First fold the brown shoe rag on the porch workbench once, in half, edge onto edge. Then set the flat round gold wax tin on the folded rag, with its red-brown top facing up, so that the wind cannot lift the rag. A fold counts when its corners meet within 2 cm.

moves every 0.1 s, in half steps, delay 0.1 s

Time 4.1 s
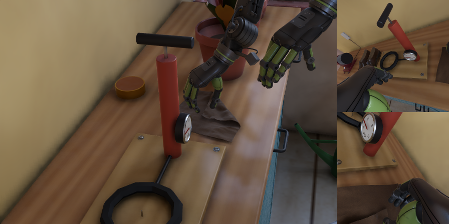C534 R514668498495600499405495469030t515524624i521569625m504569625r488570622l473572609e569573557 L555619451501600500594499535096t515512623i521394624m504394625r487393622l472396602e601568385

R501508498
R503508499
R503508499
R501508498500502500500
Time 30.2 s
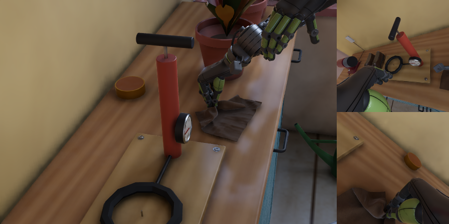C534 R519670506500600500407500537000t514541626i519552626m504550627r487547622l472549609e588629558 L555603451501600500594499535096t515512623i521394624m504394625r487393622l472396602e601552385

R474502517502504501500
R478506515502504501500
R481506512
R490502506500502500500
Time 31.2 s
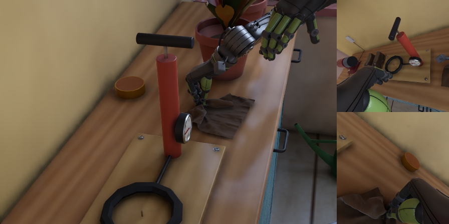C534 R512672510500600500409500541000t514541626i519552626m504550627r487547622l472549609e586628557 L555603451501600500594499535096t515512623i521394624m504394625r487393622l472396602e601552385

R504506498
R504506498
hold
hold
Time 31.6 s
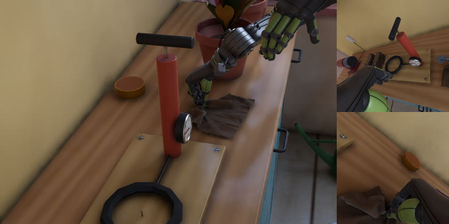C534 R512674510500600500409500541000t514541626i519552626m504550627r487547622l472549609e587629557 L555603451501600500594499535096t515512623i521394624m504394625r487393622l472396602e601552385

R503498499
hold
R503498499
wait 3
R500498500t503523491i501487495m501494496r500502500l500502500
R497498501t502507497i502499499m500504499r500510501l499509501
R496498502t501489499i502512501m500513500r500515501l499519501
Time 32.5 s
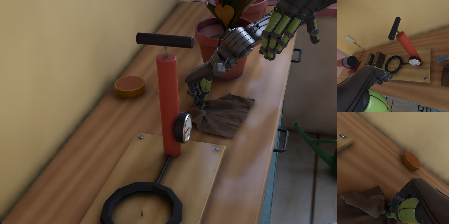C534 R511674510500600501409500541000t514540626i520552626m504550627r487549622l472550609e587629557 L555603451501600500594499535096t515512623i521394624m504394625r487393622l472396602e601552385

R496498502t501483499i501519500m500517500r500518501l500520500
R496496502t501481498i500519498m500512499r501511499l501513499
R497496501t500485498i500510498m500509499r500508499l502507499
R497496501t500493499r500505499
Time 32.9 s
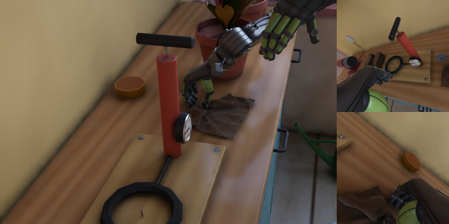C534 R510674511500600501409500541029t515524624i521570625m504566625r488567622l472571609e586629557 L555603451501600500594499535096t515512623i521394624m504394625r487393622l472396602e601552385

R496496500t500500501
R496496500t500503501i500499501
R496498502
R496498502t500502500i500499500
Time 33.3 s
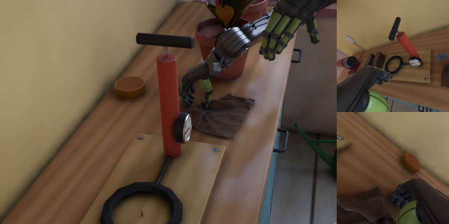C534 R509674511500600500409500540033t515522624i521571626m504570625r487571621l473573609e586628556 L555603451501600500594499535096t515512623i521394624m504394625r487393622l472396602e601552385

hold
R500496500
hold
hold
hold
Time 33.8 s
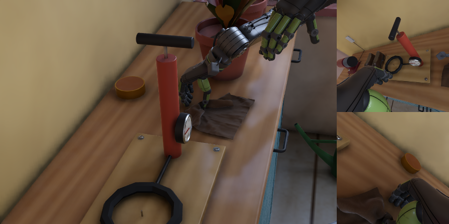C534 R508674512500600500409500541032t515523624i521570625m504570625r487571621l473573609e586628556 L555603451501600500594499535096t515512623i521394624m504394625r487393622l472396602e601552385

R503482499
R503468499
R507468499499506502500
R512474500500514500500
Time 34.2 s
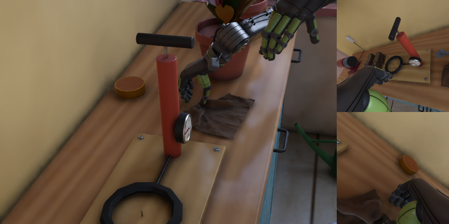C534 R508670512500600500409500541032t515523624i521570625m504570625r487571621l473573609e585627557 L555603451501600500594499535096t515512623i521394624m504394625r487393622l472396602e601552385

R516478500500522500500
R519480499500528500500
R523480499500532500500
R523480499500532500500
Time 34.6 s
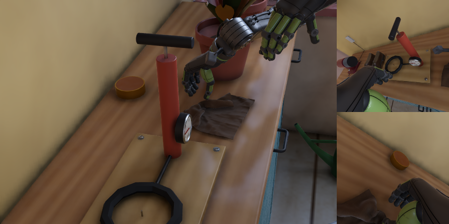C534 R511665512500600500418500557032t515523624i521570625m504570625r487571621l473573609e584628555 L555603451501600500594499535096t515512623i521394624m504394625r487393622l472396602e601552385

R522482501500530500500
R520484502500528500500
R514488499500520500500
R510492499501512498500
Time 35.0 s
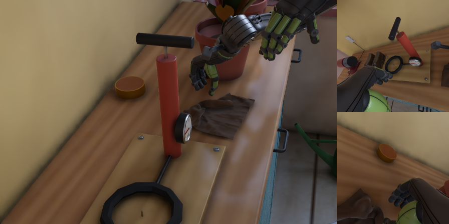C534 R516662512499600499432500574032t515523624i521570625m504570625r487571621l473573609e583631551 L555603451501600500594499535096t515512623i521394624m504394625r487393622l472396602e601552385

hold
hold
R517500498498506503500
R533506498495512509500
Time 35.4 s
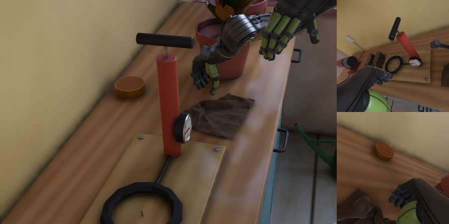C534 R517662512499600499436500577032t515523624i521570625m504570625r487571621l473573609e583632549 L555603451501600500594499535096t515512623i521394624m504394625r487393622l472396602e601552385

R548510497494516510500e529516514
R555512497493518512500e532516513
R550514496493516512500
R540516495493514508500
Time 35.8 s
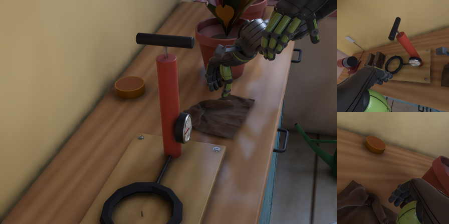C534 R526665512491599495445499584032t515523624i521570625m504570625r487571621l473573609e589634552 L555603451501600500594499535096t515512623i521394624m504394625r487393622l472396602e601552385

R524518495495508504500
R511520497499502502500
R505522499
R503520499
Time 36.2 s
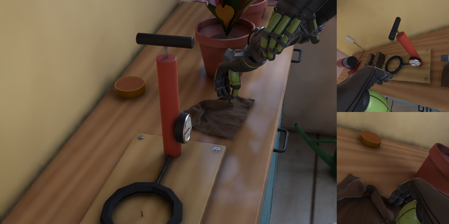C534 R530670511487599493450499586032t515523624i521570625m504570625r487571621l473573609e594638553 L555603451501600500594499535096t515512623i521394624m504394625r487393622l472396602e601552385

R503512499
hold
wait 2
Rt500505500i500496500m500495500r500495500l500495500
hold
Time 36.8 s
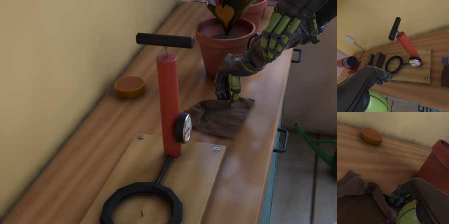C534 R530672511487599493449500586032t515523624i521570625m504570625r487571621l473573609e595638553 L555603451501600500594499535096t515512623i521394624m504394625r487393622l472396602e601552385

Rt500505500i500496500m500495500r500495500l500495500
Rt500504500i500496500m500495500r500495500l500495500
Rt500504500i500496500m500495500r500495500l500495500
Rt500504500i500496500m500495500r500495500l500495500
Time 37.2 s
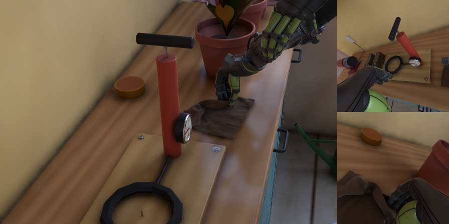C534 R530672511488599493449500586020t515529624i521565625m504564625r487565622l473567609e595638552 L555603451501600500594499535096t515512623i521394624m504394625r487393622l472396602e601552385

Rt500504500i500496500m500495500r500495500l500495500
Rt500504500i500496500m500495500r500495500l500495500
Rt500504500i500495500m500495500r500495500l500495500
Rt499504500i500495500m500494500r500495500l500495500
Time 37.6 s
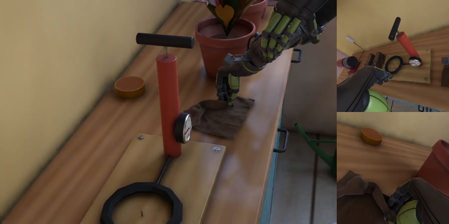C534 R530672511488599493449500586008t516534624i521559625m504557626r487558622l473559609e595638553 L555603451501600500594499535096t515512623i521394624m504394625r487393622l472396602e601552385

Rt499505500i500495500m500494500r500495500l500495500
Rt500505500i500495500m500494500r500495500l500495500
Rt500505500i500495500m500494500r500495500l500495500
Rt500506500i500495500r500495500l500495500
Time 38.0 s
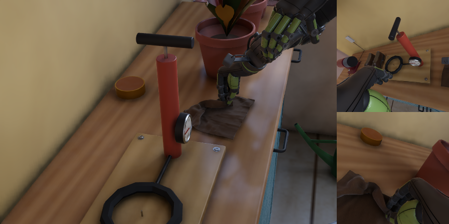C534 R530672511488599493449500586000t515539625i521554626m504550626r487552622l472554609e595638553 L555603451501600500594499535096t515512623i521394624m504394625r487393622l472396602e601552385

Rt500507500i500494499
Ri500495499
Rt501512495i499493497m501496497
Rt502522492i498487495m501493496
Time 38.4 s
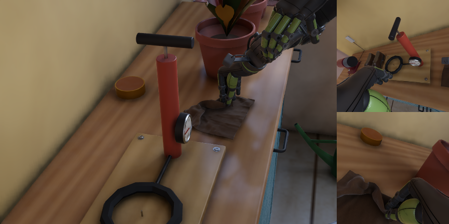C534 R530672511488599493449500586000t515539626i522552626m503549627r487547622l472549609e595638553 L555603451501600500594499535096t515512623i521394624m504394625r487393622l472396602e601552385

Rt502528489i498485494m501492495
hold
hold
R503498499
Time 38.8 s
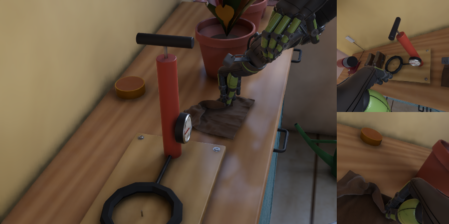C534 R530672511488599493449500586000t515540626i523550625m503548626r487547622l472549609e595638553 L555603451501600500594499535096t515512623i521394624m504394625r487393622l472396602e601552385

hold
R503500499
hold
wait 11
R498486503504494500500
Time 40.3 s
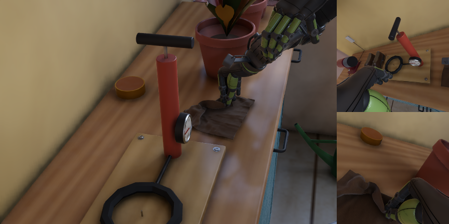C534 R530672511488599493449500586000t515540626i523550625m503548626r487547622l472549609e595638553 L555603451501600500594499535096t515512623i521394624m504394625r487393622l472396602e601552385

R492474509506488501500
R485464514511484501500
R479458520512478502500
R472466525512476502500
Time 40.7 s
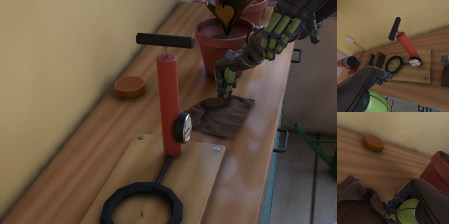C534 R528667514487599498441494581000t515540626i523550625m503548626r487547622l472549609e593636555 L555603451501600500594499535096t515512623i521394624m504394625r487393622l472396602e601552385

R464480530513476501500
R463494532515476502500e491466532
R464504530514476503500
R470512524511478501500
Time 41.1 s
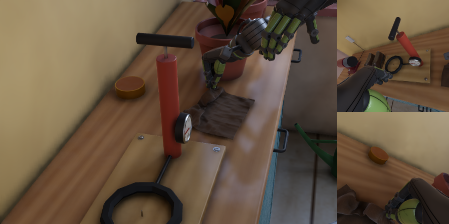C534 R520664521486599507427485567000t514540626i523550625m503548626r487547622l472549609e591628562 L555603451501600500594499535096t515512623i521394624m504394625r487393622l472396602e601552385

R476518518511482501500t503526490
R479524516510484503500
R480526514508484502500
R484520512508486502500
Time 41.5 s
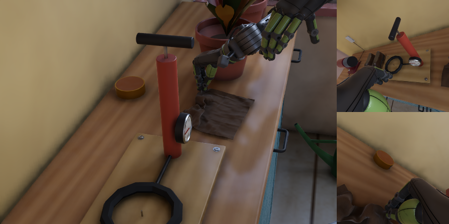C534 R513669526484598512419480555000t514540626i523550625m503549626r487547622l472549609e591625565 L555603451501600500594499535096t515512623i521394624m504394625r487393622l472396602e601552385

R488514509506488501500
R495508504
R500500500
hold
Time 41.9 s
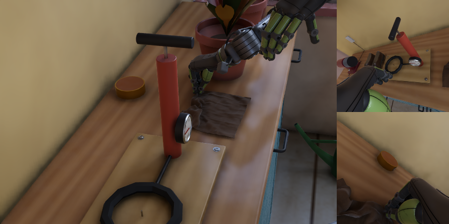C534 R511672528483597514415478548000t514540626i523550625m503549626r487547622l472549609e592625566 L555603451501600500594499535096t515512623i521394624m504394625r487393622l472396602e601552385

hold
R512486495498498499500
R523476492496496495500
R529474494493496492500
R533474491492494491500
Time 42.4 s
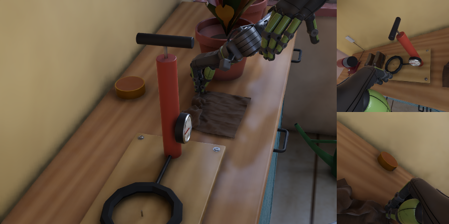C534 R513670527484598512414480547000t514540626i523550625m503549626r487547622l472549609e593623568 L555603451501600500594499535096t515512623i521394624m504394625r487393622l472396602e601552385

R539476488492494491500
R546478487493494489500
R549484487493494489500
R549492487493496492500
